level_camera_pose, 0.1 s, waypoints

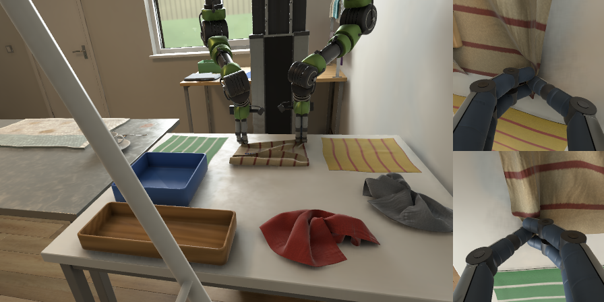R 34 424 1010, -1 100 -6, -22 -6 -97, 0, tips 0 -4 145, 12 2 146, -12 5 146. L 246 421 974, -5 97 -26, 21 26 94, 0, tips 0 8 144, 12 -1 145, -12 -2 145. Base. Camera 451, -3 42 91, 100 7 0
R508606502499600494478494403000t500500500i500500500m500500500 L561605493495597474521526594000t500500500i500500500m500500500 B500500500

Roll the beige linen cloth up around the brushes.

R508606502499600493478493403000t500492499i500509499m500508499 L561605493495596471521529593000t500478487i500518490m500517491
